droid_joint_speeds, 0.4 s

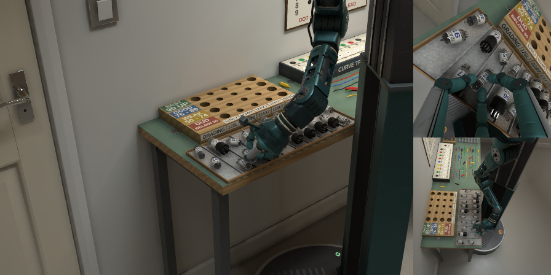R joints -65 -30 97 -54 -54 -150, 255 7 28, 39 -53 -75, -70 -70 14, 25, tips 0 -21 152, 19 11 152, -16 9 151. Torso joints 824. Base. Camera 450 1356 859, -4 -87 -49, -100 8 -4

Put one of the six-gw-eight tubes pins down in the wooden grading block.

[0.01, 0.01, -0.02, -0.01, 0.01, 0.01, 0.89, 0.000, 0.007, -0.004, -0.010, -0.005, -0.005, 0.011, -0.006, -0.006, 0.000, 0.000, 0.000, 0.000]
